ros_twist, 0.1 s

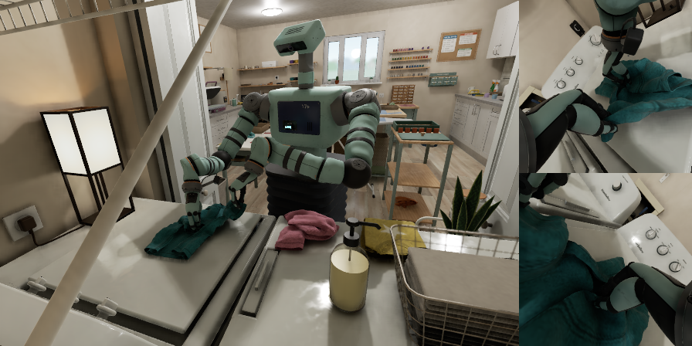R 563 -121 28, 0 0 -100, 82 57 0, 0, tips 12 29 106, 18 40 105, 6 42 106. L 462 -22 87, 5 -5 -100, -97 21 -6, 0, tips 13 -32 106, 19 -42 106, 5 -40 107. Base. Camera 1013 470 470, -76 -55 -35, -57 82 -6

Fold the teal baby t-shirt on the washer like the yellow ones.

right_twist: {linear: {x: 0.004, y: -0.001, z: 0.004}, angular: {x: 0.00, y: 0.00, z: 0.00}}
right_gripper: {position: 0.000}
right_thumb: {thumb_x: 0.000, thumb_y: 0.000, thumb_z: 0.000}
right_index: {index_x: 0.000, index_y: 0.000, index_z: 0.000}
right_middle: {middle_x: 0.000, middle_y: 0.000, middle_z: 0.000}
left_twist: {linear: {x: 0.000, y: 0.000, z: 0.000}, angular: {x: 0.00, y: 0.00, z: 0.00}}
left_gripper: {position: 0.000}
left_thumb: {thumb_x: 0.000, thumb_y: 0.000, thumb_z: 0.000}
left_index: {index_x: 0.000, index_y: 0.000, index_z: 0.000}
left_middle: {middle_x: 0.000, middle_y: 0.000, middle_z: 0.000}
cmd_vel: {linear: {x: 0.000, y: 0.000}, angular: {z: 0.00}}
